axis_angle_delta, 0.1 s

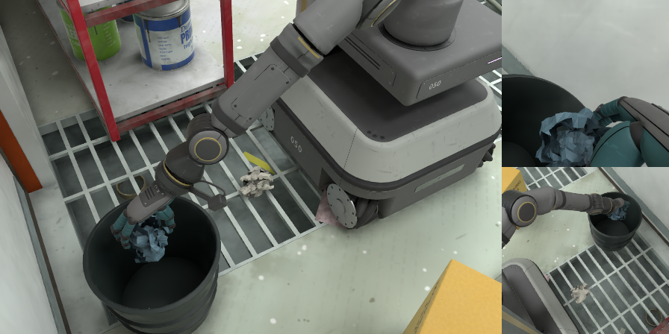R 151 -626 230, -1 -13 -99, -6 -99 13, 62, tips 13 0 104, 18 75 105, 4 75 105. Camera 621 -678 939, -56 31 -77, 48 88 0

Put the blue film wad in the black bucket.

position: 0.1 -0.1 -5.7; rotation: 1.00 -0.02 -0.02 3.7; gripper: 4.7; thumb: 0.1 1.0 0.0; index: 0.0 -0.9 0.0; middle: 0.0 -0.1 0.0
